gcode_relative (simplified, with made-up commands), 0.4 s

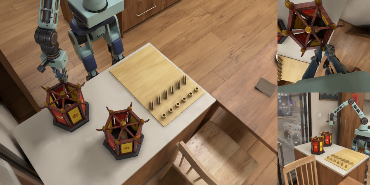R 324 -414 232, 0 0 -100, -81 -58 1, 16. Base. Camera 1043 -599 1190, -37 37 -85, 66 75 4

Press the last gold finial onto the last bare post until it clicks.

G91 G1 X0.0 Y0.0 Z5.0 A0.0 B0.0 C0.0 S9.5
